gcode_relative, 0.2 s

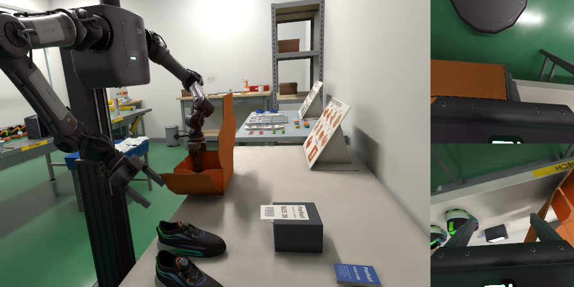R 296 -318 896, 70 13 -71, 1 98 19, 100. L 300 126 827, 0 -1 -100, -2 100 -1, 9. Base. Camera 674 -1042 1224, -23 94 -23, 97 23 -7

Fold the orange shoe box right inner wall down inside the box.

T1 G91 G1 X0.5 Y35.5 Z29.1 A3.4 B6.2 C1.8 S100.0
T2 G91 G1 X0.0 Y0.0 Z0.0 A0.0 B0.0 C0.0 S0.0
